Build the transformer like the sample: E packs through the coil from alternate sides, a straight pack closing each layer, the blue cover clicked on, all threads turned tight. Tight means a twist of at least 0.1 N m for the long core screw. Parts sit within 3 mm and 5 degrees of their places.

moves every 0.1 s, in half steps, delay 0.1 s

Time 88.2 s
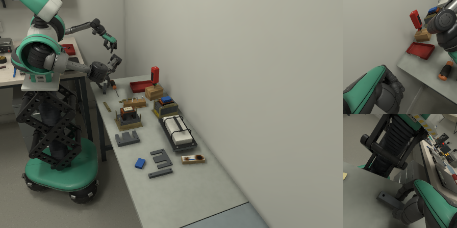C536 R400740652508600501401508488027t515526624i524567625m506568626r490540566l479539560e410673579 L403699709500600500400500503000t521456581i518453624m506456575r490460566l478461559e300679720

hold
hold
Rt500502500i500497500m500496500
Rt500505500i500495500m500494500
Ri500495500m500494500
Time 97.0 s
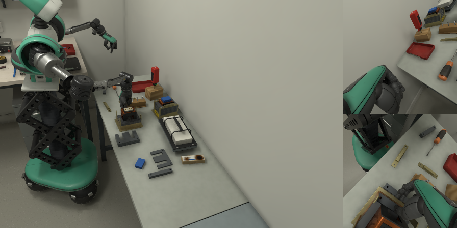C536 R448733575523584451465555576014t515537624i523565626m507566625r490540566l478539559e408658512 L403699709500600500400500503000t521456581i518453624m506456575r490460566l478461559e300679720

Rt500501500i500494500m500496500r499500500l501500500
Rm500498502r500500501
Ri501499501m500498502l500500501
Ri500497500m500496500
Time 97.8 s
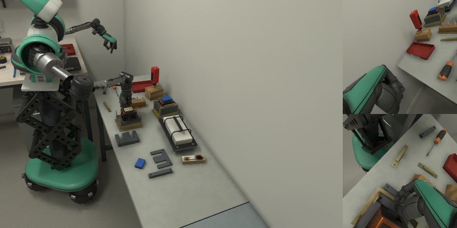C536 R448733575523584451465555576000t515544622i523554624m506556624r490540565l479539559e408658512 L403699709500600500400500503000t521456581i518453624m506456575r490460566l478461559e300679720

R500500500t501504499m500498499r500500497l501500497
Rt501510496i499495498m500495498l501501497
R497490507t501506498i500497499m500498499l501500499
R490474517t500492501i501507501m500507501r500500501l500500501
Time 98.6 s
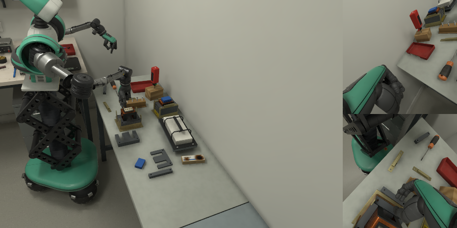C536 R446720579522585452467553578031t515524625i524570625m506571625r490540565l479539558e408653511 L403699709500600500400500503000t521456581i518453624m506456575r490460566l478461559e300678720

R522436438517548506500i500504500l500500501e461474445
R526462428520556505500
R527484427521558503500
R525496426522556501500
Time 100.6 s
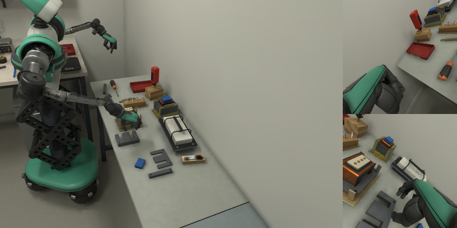C536 R462723523503600502591496540041t515519625i524575625m506575625r490540566l479539559e368642482 L403699709500600500400500503000t521456581i518453624m506456575r490460566l478461559e300679720

R485530504
R477548507
R474556508
R480554506
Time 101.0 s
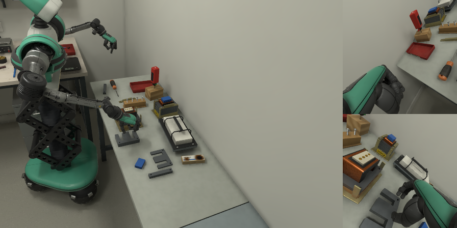C536 R459730524503600502591497541041t515519625i524575625m506575625r490540566l479539559e369643482 L403699709500600500400500503000t521456581i518453624m506456575r490460566l478461559e300679720

R490542502
R496532500
R498524499
R500514500
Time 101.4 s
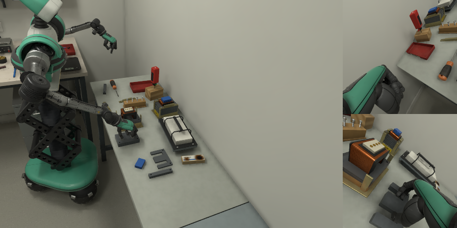C536 R457739524503600502591496541041t515519625i524575625m506575625r490540566l479539559e371645483 L403699709500600500400500503000t521456581i518453624m506456575r490460566l478461559e300679720

R500504500
hold
Rm500501500
Rt500505500i500498500
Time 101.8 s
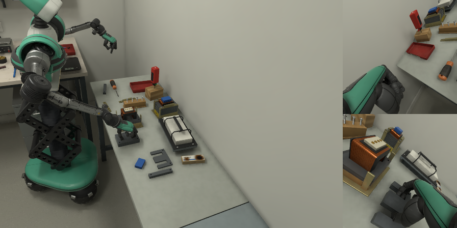C536 R457740524503600502591496541041t515519625i524575625m506574625r490540566l479539559e371645483 L403699709500600500400500503000t521456581i518453624m506456575r490460566l478461559e300679720

Rt500507500i500495500
hold
Rt501504499i500499500m500498500
Rt501511497i499495499m500494499r500500498l500500498
Rt502519495i499491498m500491498r500500497l501500497
Rt502520495i499490498m500491497r500500497
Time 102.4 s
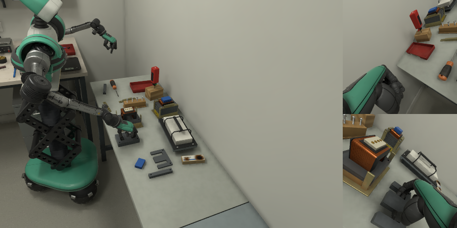C536 R457740524503600502591496541036t515523624i524574625m506574625r490540565l478539558e371645483 L403699709500600500400500503000t521456581i518453624m506456575r490460566l478461559e300679720

Rt502520495i499489498m499490497r500500497l501501497
Rr500500497
Rr500500497l500500498
Rr500500497l500500498
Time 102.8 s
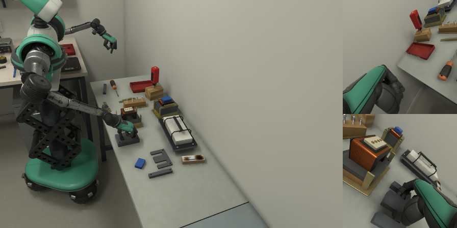C536 R457740524503600502591496541035t515523624i524573625m506573625r490540561l479540555e371645483 L403699709500600500400500503000t521456581i518453624m506456575r490460566l478461559e300679720

hold
R500498500r500501497l500501498
R500488500
R500474500
R500446504500494500500t501521495r499501499l500501499
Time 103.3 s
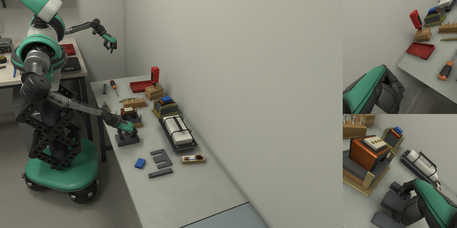C536 R457739524503600502591497541035t515523624i524573625m506573625r491541557l479541552e370644483 L403699708500600500400500503000t521456581i518453624m506456575r490460566l478461559e300679720

R498424510498486499500
R497402521498470499500e471484491
R494394532500454500500r500501499e478492494
R492406541502444501500
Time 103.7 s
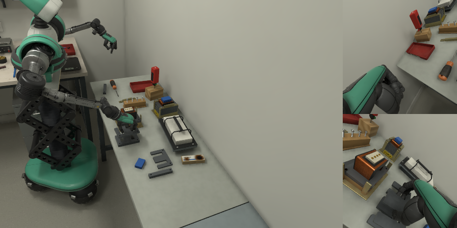C536 R456723527503600501584497554035t514523625i524573625m506573625r490542557l478542551e365641481 L403699708500600500400500503000t521456581i518453624m506456575r490460566l478461559e300679720

R491426540502442501500
R491456540503442499500
R493480539503442499500
R491494538500442500500
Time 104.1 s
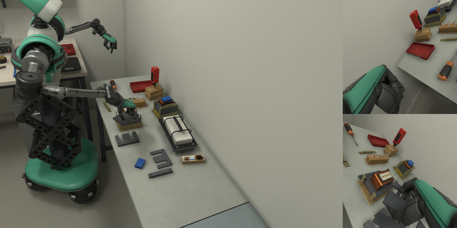C536 R454710535502600503554496584035t514523625i524573625m506573625r490542556l478542551e369642482 L403699709500600500400500503000t521456581i518453624m506456575r490460566l478461559e300679720

R491496538500444500500
R491496538500444500500
R491496538500444500500
R491498538500444500500
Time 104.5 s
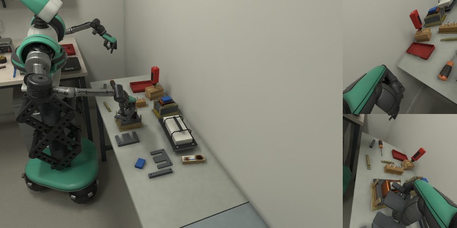C536 R453710544501600503515496599035t514523625i524573625m506573625r490542556l478542551e379645486 L403699708500600500400500503000t521456581i518453624m506456575r490460566l478461559e300679720

R491498540500444500500
R491496538500444500500e552508530
R491496538500444500500
R491496538500444500500
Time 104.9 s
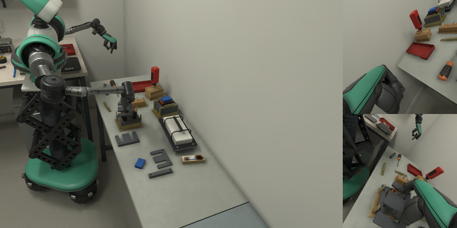C536 R451710552499600504473496596035t514523625i524573625m506573625r490542556l478542551e390648492 L403699708500600500400500503000t521456581i518453624m506456575r490460566l478461559e300679720

R491498540500444500500
R491496538500444500500
R491496538500444500500
R491498538500444500500
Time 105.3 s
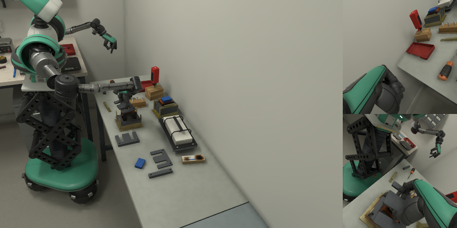C536 R449710560498600503436496577035t514523625i524573625m506573625r490542556l478542551e400651501 L403699709500600500400500503000t521456581i518453624m506456575r490460566l478461559e300679720

R491498540500444500500
R491496540498444499500
R491496538498444499500e538498552
R490496537500444500500e535496553
